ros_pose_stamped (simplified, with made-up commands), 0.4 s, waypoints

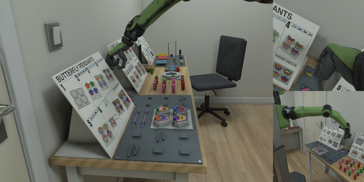R 424 -675 156, 7 17 -98, 90 -44 -1, 7, tips 17 31 106, 18 63 108, 7 43 74, -10 41 66. Base. Camera 658 392 421, -28 -90 -32, -95 31 -6
pose: {position: {x: 0.4241, y: -0.6747, z: 0.1560}, orientation: {x: -0.845, y: -0.527, z: -0.075, w: 0.055}}
gripper: {position: 0.0067}
thumb: {thumb_x: 0.0174, thumb_y: 0.0313, thumb_z: 0.1065}
index: {index_x: 0.0178, index_y: 0.0625, index_z: 0.1075}
middle: {middle_x: 0.0066, middle_y: 0.0434, middle_z: 0.0736}
ring: {ring_x: -0.0097, ring_y: 0.0406, ring_z: 0.0657}
base: {forward: 0.0000, left: 0.0000, turn_left: 0.000}

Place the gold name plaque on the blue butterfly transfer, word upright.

pose: {position: {x: 0.4248, y: -0.6758, z: 0.0630}, orientation: {x: -0.842, y: -0.530, z: -0.079, w: 0.058}}
gripper: {position: 0.0070}
thumb: {thumb_x: 0.0175, thumb_y: 0.0311, thumb_z: 0.1065}
index: {index_x: 0.0178, index_y: 0.0624, index_z: 0.1074}
middle: {middle_x: 0.0066, middle_y: 0.0435, middle_z: 0.0738}
ring: {ring_x: -0.0097, ring_y: 0.0406, ring_z: 0.0658}
